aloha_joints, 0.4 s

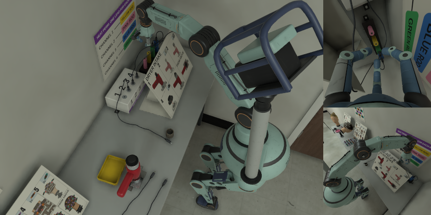R joints 21 37 52 -3 70 28, 610 -264 237, 16 -18 -97, 65 -72 24, 27, tips 0 -22 146, 18 11 146, -19 11 146. Torso joints 200. Base. Camera 53 814 1276, 23 -54 -81, -92 -39 0
[0.373, 0.646, 0.900, -0.051, 1.215, 0.489, 0.19, 0.000, -0.022, 0.146, 0.018, 0.011, 0.146, -0.019, 0.011, 0.146, 0.200, 0.000, 0.000, 0.000]

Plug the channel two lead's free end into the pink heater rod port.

[0.220, 0.549, 0.991, -0.031, 1.309, 0.555, 0.21, 0.000, -0.023, 0.146, 0.019, 0.012, 0.147, -0.020, 0.011, 0.146, 0.200, 0.000, 0.000, 0.000]
